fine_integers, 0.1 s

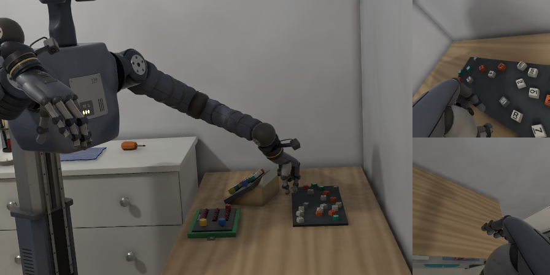R 435 -428 442, 0 0 -100, 100 0 0, 96, tips 15 -12 123, 21 106 124, 4 106 125, -13 107 122, -28 104 102. L 456 518 71, 2 -2 -100, -18 -98 2, 12, tips 15 -28 124, 15 -65 126, 6 -44 74, -10 -40 66, -22 -39 60. Base. Camera 1296 -1282 675, -53 83 -21, 85 52 -7
43529,-42803,44202,22216,22211,8,9600,1493,-1202,12307,2112,10564,12424,394,10633,12532,-1255,10668,12163,-2816,10436,10223,45561,51776,7129,31079,-2807,288,1164,1520,-2801,12426,1538,-6536,12559,646,-4393,7444,-982,-3986,6621,-2153,-3916,5961,0,0,0

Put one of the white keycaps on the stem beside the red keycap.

43569,-42763,44166,22219,22217,2,9600,1492,-1200,12307,2112,10562,12425,393,10631,12533,-1256,10665,12164,-2816,10434,10224,48293,56531,7118,31332,1416,149,1154,1521,-2841,12341,1533,-6511,12559,565,-4384,7447,-1062,-3994,6578,-2135,-3947,5964,0,0,-2
